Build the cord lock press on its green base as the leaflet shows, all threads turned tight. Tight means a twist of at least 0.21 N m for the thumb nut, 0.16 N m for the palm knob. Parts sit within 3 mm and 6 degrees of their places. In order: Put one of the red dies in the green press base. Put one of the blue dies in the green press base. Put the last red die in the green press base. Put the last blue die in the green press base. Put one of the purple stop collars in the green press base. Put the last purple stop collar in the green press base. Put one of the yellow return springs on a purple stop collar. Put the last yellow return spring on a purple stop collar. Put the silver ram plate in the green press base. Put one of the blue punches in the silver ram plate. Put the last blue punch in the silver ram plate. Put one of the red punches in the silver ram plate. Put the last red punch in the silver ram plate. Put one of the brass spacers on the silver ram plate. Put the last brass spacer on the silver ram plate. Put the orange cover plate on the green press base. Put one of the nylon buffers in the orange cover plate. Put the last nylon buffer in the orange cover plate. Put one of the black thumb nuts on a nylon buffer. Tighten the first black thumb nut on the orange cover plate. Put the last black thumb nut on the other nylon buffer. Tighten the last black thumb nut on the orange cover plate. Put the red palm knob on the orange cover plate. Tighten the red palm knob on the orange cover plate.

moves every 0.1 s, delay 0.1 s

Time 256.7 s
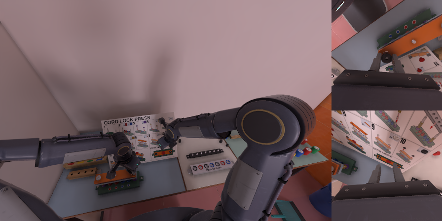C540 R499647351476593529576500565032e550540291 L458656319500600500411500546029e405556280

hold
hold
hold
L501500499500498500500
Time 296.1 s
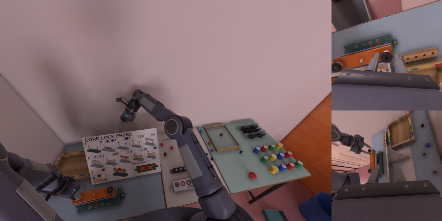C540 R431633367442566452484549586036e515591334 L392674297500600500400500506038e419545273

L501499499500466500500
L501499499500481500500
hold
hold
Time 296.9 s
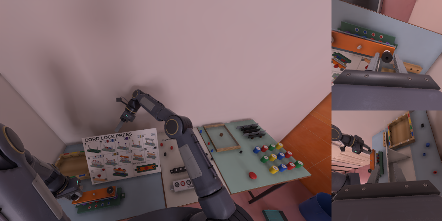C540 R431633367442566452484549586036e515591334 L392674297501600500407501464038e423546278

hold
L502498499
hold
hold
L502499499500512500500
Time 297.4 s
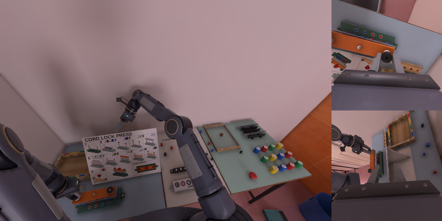C540 R431633367442566452484549586036e515591334 L392674297500600500407500464029e424546277

L502499499500526500500
L502499499500541500500
L502499499500550500500e486499485
L502499499500555500500
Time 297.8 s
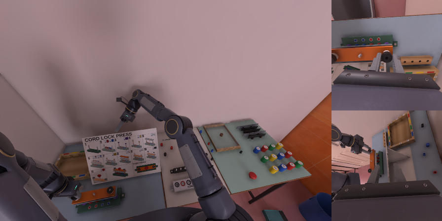C540 R431633367442566452484549586036e515591334 L392674297500600500400500505029e421545275

L502499499500558500500
L501498499501557500500
L501498499501556500500
L501498499500556500500
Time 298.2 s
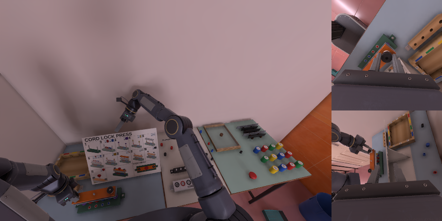C540 R431633367442566452484549586036e515591334 L393674297500600500435500576029e416545269

L501498499500556500500
L501498499500556500500
L501498500500557500500
L501498500500556500500
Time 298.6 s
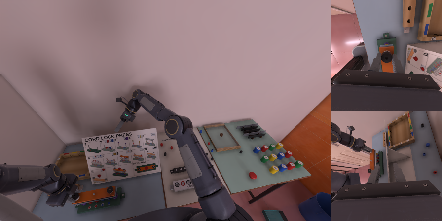C540 R431633367442566452484549586036e515591334 L393674297500600499510501600029e412546265

L501498500500557500500
L501498500500558500500
L501498500500557500500
L501498500500557500500
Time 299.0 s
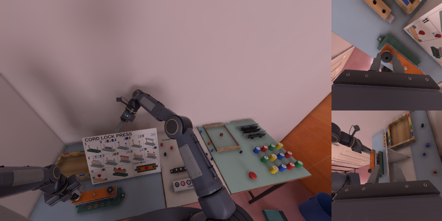C540 R431633367442566452484549586036e515591335 L393674297500600499578501562029e409547262

L501498500500557500500
L501498501500556500500
L502498501500557500500
L502498501500557499500
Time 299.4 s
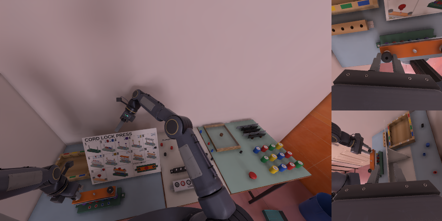C540 R431633367442566452484549586036e515591335 L392674297499600499599500485029e406547259

L502498501500556499500
L502498501500557500500
L502498500501557500500
L502498500500557499500
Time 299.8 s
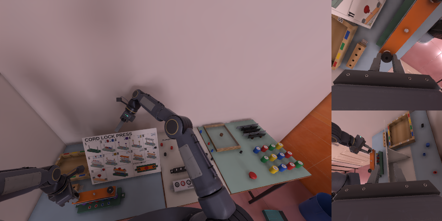C540 R431633367442566452484549586036e515591335 L392674297499600500558500419029e404548257

L503498500500557499500
L503498500500556500500
L503498500500557500500
L503498500500557499500
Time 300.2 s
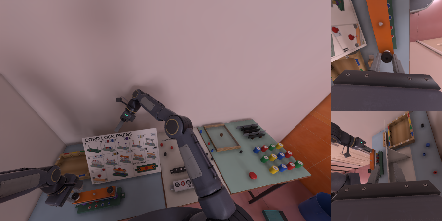C540 R431633367442566452484549586036e515591335 L392674297499600500482500402029e402549254

L503498500500556499500
L503498499500547499500e492504493
L503498499500536500510
L502498499500520500509
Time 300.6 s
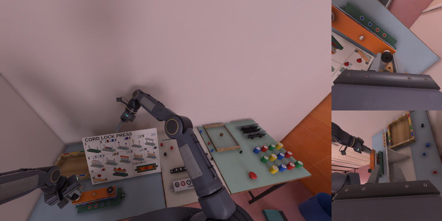C540 R431633367442566452484549586036e515591334 L392674297500600500421500438029e399551252

hold
L502497499500501499500
hold
L501499499
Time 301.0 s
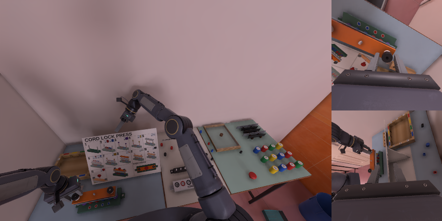C540 R431633367442566452484549586036e515591334 L393674297500600500415500448038e398551251

L501500499500498500500
L501500499500487500500
L501499499500474500500
L501499499500460500500
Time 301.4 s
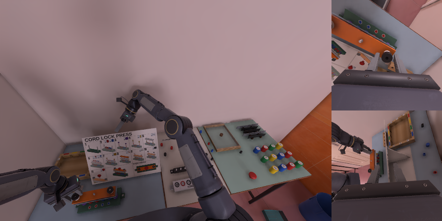C540 R431633367442566452484549586036e515591335 L392674297500600500422500438038e398551251

L501499500500450500500
L501499499500445500500
L501499499500444500500
L501499499499444500500
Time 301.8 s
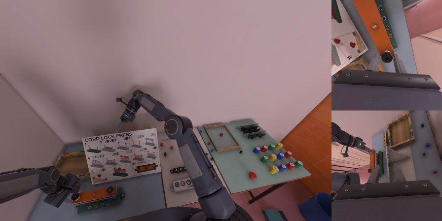C540 R431633367442566452484549586036e515591334 L392674297500600500480501402038e400550253

L501499500499442500500
L501499499500443501500
L501499499500443501500
L502499499500443500500
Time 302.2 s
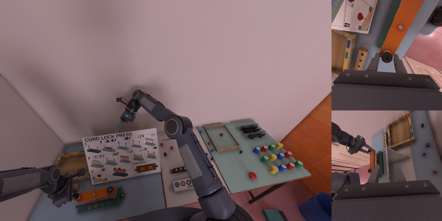C540 R431633367442566452484549586036e515591334 L392674297500600500558500418038e403549256

L501499500500444500500
L501499499500443500500
L501499499500443500500
L501499499500443500500
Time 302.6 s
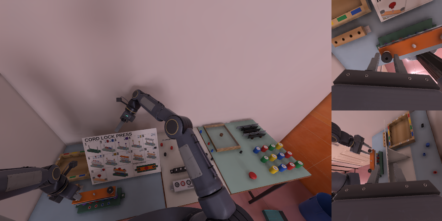C540 R431633367442566452484549586036e515591334 L392674297500600500599500485038e405548258

L501499499500443500500
L501499499500443500500
L501499499500443500500
L501499500500443500500e504499506
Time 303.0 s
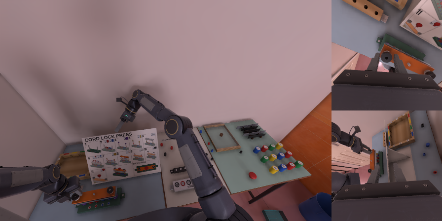C540 R431633367442566452484549586036e515591334 L392674297500600500579500561038e408547261

L501499500500443500500
L501499499500443500500
L502499499500443500500
L502499499500443500500
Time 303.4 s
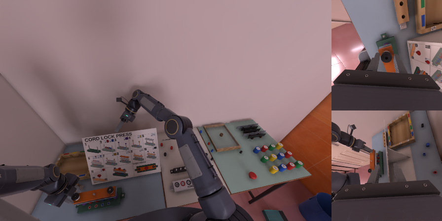C540 R431633367442566452484549586036e515591334 L392674297500600500510500599038e410546264

L501499499500444500500
L501499499500443500500
L501499500500444501500
L501499500500443501500
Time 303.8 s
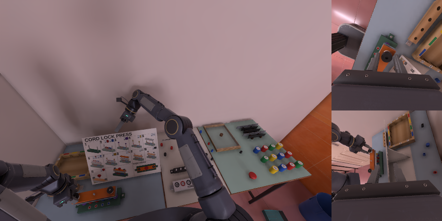C540 R431633367442566452484549586036e515591334 L392674297501600500435500576038e414545268

L501499499500443500500
L501499499500444500500
L501500499500445500500
L501499499500454500500
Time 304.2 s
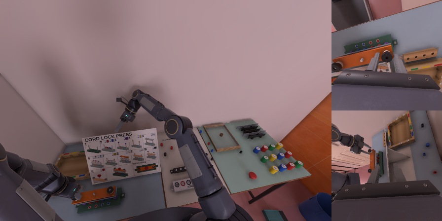C540 R431633367442566452484549586036e515591334 L392674297500600500400500505038e420545273

L501499499500465500462
L501500499500481500500e503501505
L501501499500493500500
L501500499
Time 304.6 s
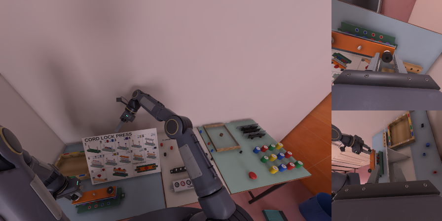C540 R431633367442566452484549586036e515591334 L392674297500600500407500464037e423545277

hold
hold
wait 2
L502499500500512500500
L502499500500526500500
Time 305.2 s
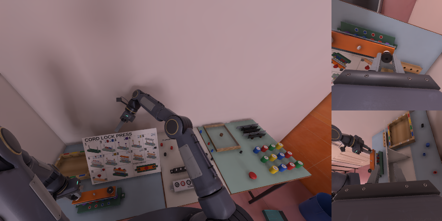C540 R431633367442566452484549586036e515591334 L392674297500600500407500464028e423546277

L502499500500541500500
L502499500500551500500
L502499500501556500500
L502499500501558500500
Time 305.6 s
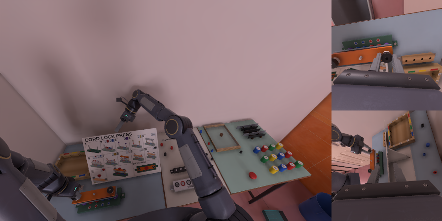C540 R431633367442566452484549586036e515591335 L392674297500600499401500514028e420545274

L502499500501558500500
L502499500500558500500
L502499500500558500500
L502499500501557500500
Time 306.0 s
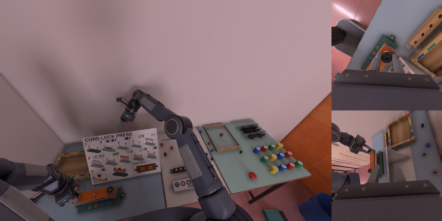C540 R431633367442566452484549586036e515591335 L392674297500600499442500582028e415545269

L502499500501558500500
L502499500500557500500
L502499500500558500500
L502499500500558499500
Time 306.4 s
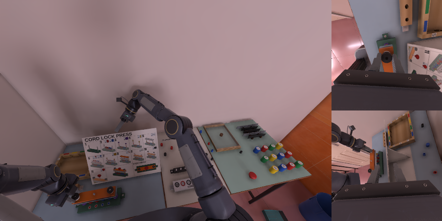C540 R431633367442566452484549586036e515591335 L392674297500600499519501598028e411546265

L502498500500558499500
L502498500500558500500
L502498500501557500500
L502498500500557500500
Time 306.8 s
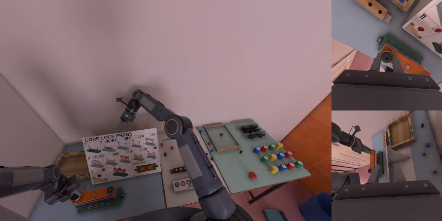C540 R431633367442566452484549586036e515591335 L393674297500600499585501553028e408547262

L502498500500558500500
L502498500500557500500
L502498500500558500500
L502498500500557499500
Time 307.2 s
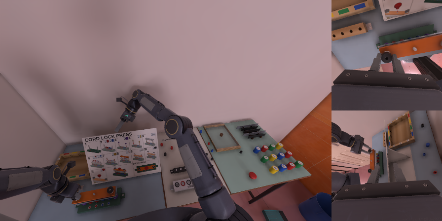C540 R431633367442566452484549586036e515591335 L393674297499600499597500476028e405548259

L502498500500558499500
L502498500501558500500
L502498500501558499500e491504491
L502498500500558499500
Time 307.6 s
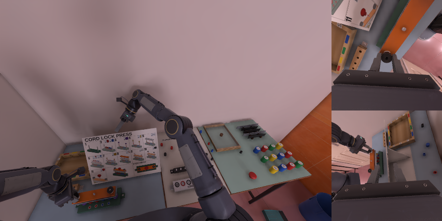C540 R431633367442566452484549586036e515591335 L392674297499600500550500414028e403549256

L502498500500558500500
L502498500500558500500
L502498500500557500500
L502498500500556500500
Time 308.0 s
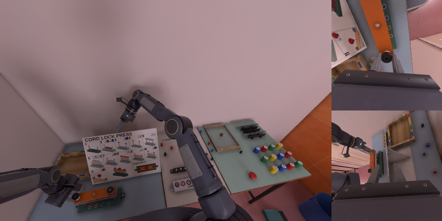C540 R431633367442566452484549586036e515591335 L393674297500600500472500404028e400550253

L502498500500547500500
L502498500500536500510
L502498500500521500509
hold
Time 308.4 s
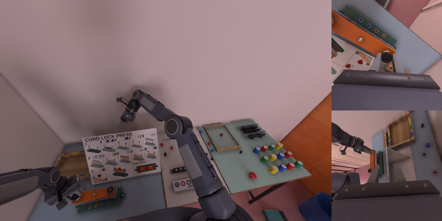C540 R431633367442566452484549586036e515591335 L393674297500600500419500441028e398551252

hold
hold
hold
L500499499500498500500
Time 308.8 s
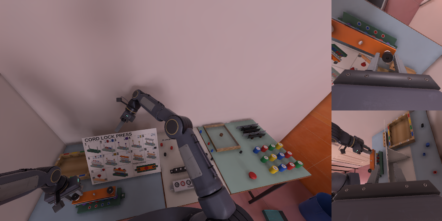C540 R431633367442566452484549586036e515591335 L393674297500600500415500448037e398552251

L501499499500488500500
L501499499500475500500
L501499499500460500500
L501499499500449500500
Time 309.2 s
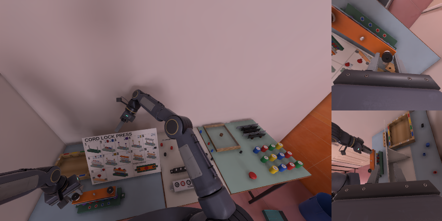C540 R431633367442566452484549586036e515591335 L393674297500600500430500429037e398551252

L501499499500444500500
L501499499500442500500
L501499499500443500500
L501499500500443500500
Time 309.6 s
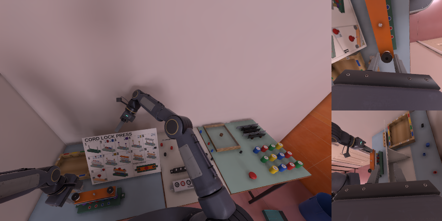C540 R431633367442566452484549586036e515591335 L393674297500600500501500400037e401550254

L501499499500444500500
L501499499500443501500
L501499499500444500500
L501499500500443500500e503499505
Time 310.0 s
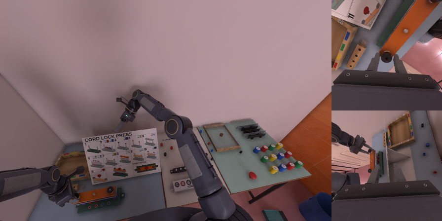C540 R431633367442566452484549586036e515591335 L393674297500600500573500432037e403549257

L501499499500444500500
L501499499499444500500
L502499499500444500500
L501499499500443500500
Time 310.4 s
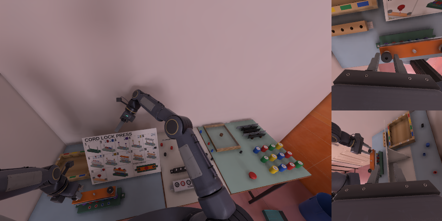C540 R431633367442566452484549586036e515591335 L392674297500600500600500505037e405548259

L501499499500443500500
L501499500500442500500
L501499500500443500500
L501499499500444500500
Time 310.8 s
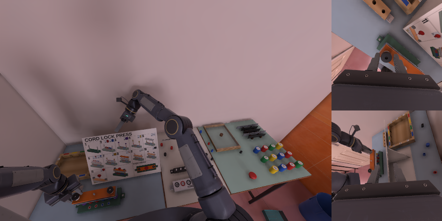C540 R431633367442566452484549586036e515591334 L393674297500600500565500576037e408547262

L501499499500444500500
L502499499500444500500
L501499499500444500500
L501499499500444500500
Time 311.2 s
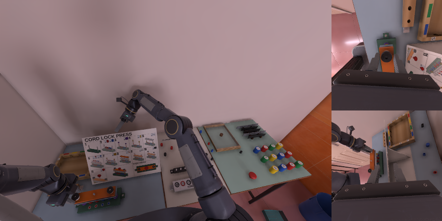C540 R431633367442566452484549586036e515591334 L393674297501600500490500600037e411546265

L501499500500443501500
L501499500500443501500
L501500499500444500500
L501500499500444500500e508500511
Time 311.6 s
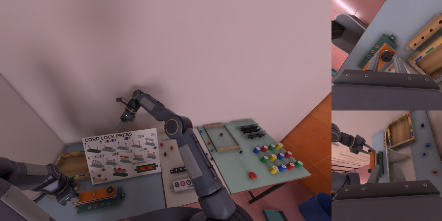C540 R431633367442566452484549586036e515591334 L392674297500600500421500561037e416545269

L501499499500443500500
L501499499500445500500
L501499499500454500500
L501499499500465500463
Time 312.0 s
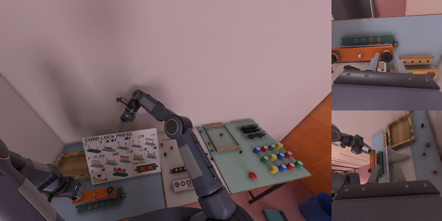C540 R431633367442566452484549586036e515591334 L392674297500600500401500487037e420545274

L501499499500481500500
L501500499
L501500499500499501500
hold
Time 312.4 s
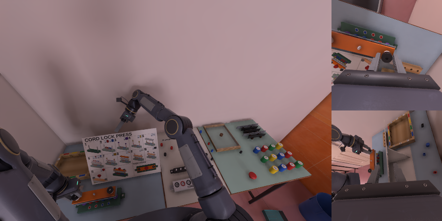C540 R431633367442566452484549586036e515591334 L392674297500600500407500464029e422546277

hold
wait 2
L502500500500513500500
L502500500500527500500
L502500500500541500500
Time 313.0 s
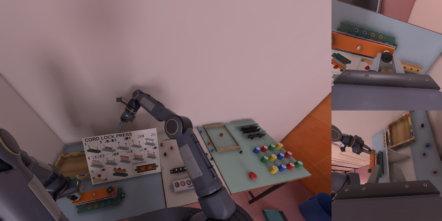C540 R431633367442566452484549586036e515591334 L392674297500600500405500469028e422546276

L502500500500551500500
L502500499500556500500
L502500499500557500500
L502500500500558500500
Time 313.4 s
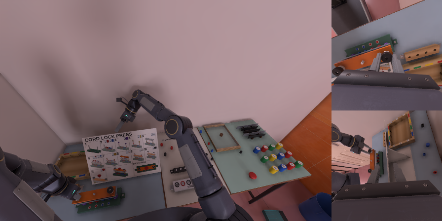C540 R431633367442566452484549586036e515591335 L392674297500600500406500533028e418545272

L502500500500558499500
L502500500500558499500
L502500500500557499500
L502500500500557500500
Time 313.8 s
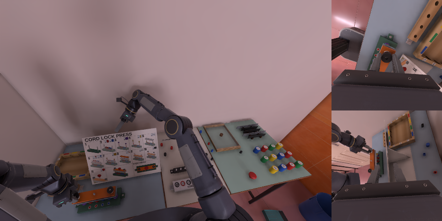C540 R431633367442566452484549586036e515592335 L392674297500600500460500592028e413546268

L502499500500559500500
L502499500500559500500
L502499500500558500500
L502499500500557500500
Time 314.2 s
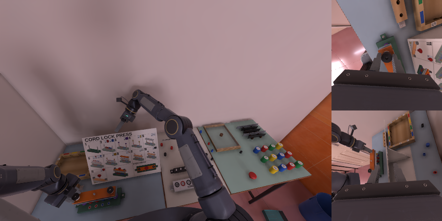C540 R431633367442566452484549586036e515592335 L392674297500600500538500592028e410546264

L502499500500557500500
L502499500500558500500
L502499500500558500500
L502499500500559500500
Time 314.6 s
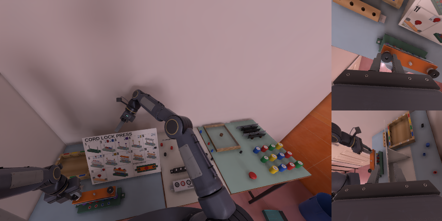C540 R431633367442566452484549586036e515591335 L392674297500600500593500537028e407547261

L502499500500558500500
L502499500500559500500
L502499500500557500500
L502499500500558500500
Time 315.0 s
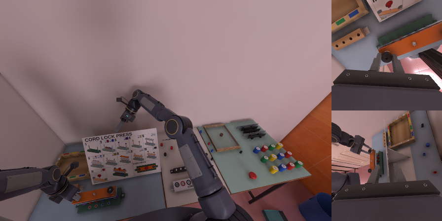C540 R431633367442566452484549586036e515591335 L392674297500600500591500458028e404548258

L502499500500558500500
L502499500500558500500e491505492
L502499500500558500500
L502499500500558500500
